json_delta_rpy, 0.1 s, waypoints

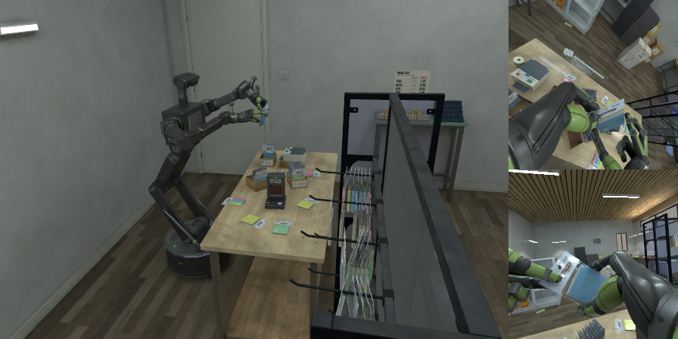R 634 -89 430, 70 58 -41, 68 -39 62, 82, tips 15 -2 124, 23 93 128, 6 96 125, -10 43 56, -22 41 51. L 613 -17 455, 42 -80 -43, -69 -59 41, 0, tips 15 -39 124, 24 -51 126, 7 -51 124, -10 -43 56, -22 -42 51. Base. Camera 1527 -2157 1091, -38 83 -40, 91 40 -4

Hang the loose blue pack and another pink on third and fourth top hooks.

{"right": {"position": {"x": -1.8, "y": -1.3, "z": 0.8}, "rotation": {"roll": -0.2, "pitch": 0.3, "yaw": 0.2}, "grip": 1.00, "thumb": {"thumb_x": -0.2, "thumb_y": -8.0, "thumb_z": -0.3}, "index": {"index_x": 0.1, "index_y": 10.8, "index_z": -2.6}, "middle": {"middle_x": 0.0, "middle_y": 8.1, "middle_z": 0.2}, "ring": {"ring_x": 0.2, "ring_y": -2.3, "ring_z": 6.0}, "little": {"little_x": 0.8, "little_y": -2.0, "little_z": 6.9}}, "left": {"position": {"x": 0.5, "y": -0.5, "z": -0.2}, "rotation": {"roll": 0.5, "pitch": -0.1, "yaw": -0.6}, "thumb": {"thumb_x": 0.7, "thumb_y": -9.4, "thumb_z": -3.4}, "index": {"index_x": -2.4, "index_y": 5.6, "index_z": -2.3}, "middle": {"middle_x": -0.5, "middle_y": 2.7, "middle_z": -1.4}, "ring": {"ring_x": 0.0, "ring_y": -1.0, "ring_z": -0.3}, "little": {"little_x": 0.4, "little_y": 0.1, "little_z": 0.0}}, "base": {"forward": 0.1, "left": -0.1, "turn_left": 0.0}}
